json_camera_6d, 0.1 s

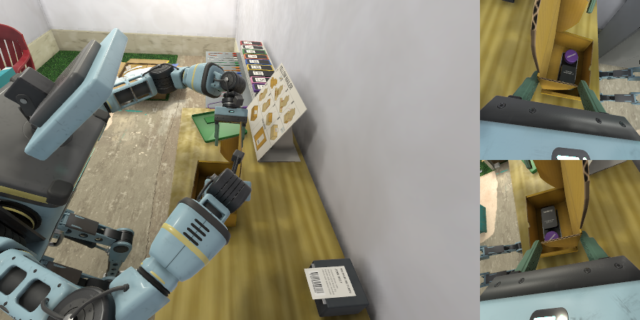R -38 85 720, -8 10 99, 100 6 7, 74. L -38 -57 868, -7 100 1, -99 -7 -7, 74. Base. Camera 1582, 7 -73 -68
{"right": {"position": [-0.038, 0.085, 0.720], "rotation": [0.054, -0.993, 0.107, 0.996, 0.061, 0.070], "gripper": 0.074}, "left": {"position": [-0.038, -0.057, 0.868], "rotation": [0.071, 0.020, -0.997, -0.995, -0.069, -0.072], "gripper": 0.074}, "base": [0.000, 0.000, 0.000]}

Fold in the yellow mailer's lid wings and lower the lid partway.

{"right": {"position": [-0.038, 0.086, 0.716], "rotation": [0.055, -0.990, 0.131, 0.995, 0.065, 0.072], "gripper": 0.064}, "left": {"position": [-0.038, -0.062, 0.869], "rotation": [0.069, 0.046, -0.997, -0.995, -0.069, -0.072], "gripper": 0.064}, "base": [0.000, 0.000, 0.000]}
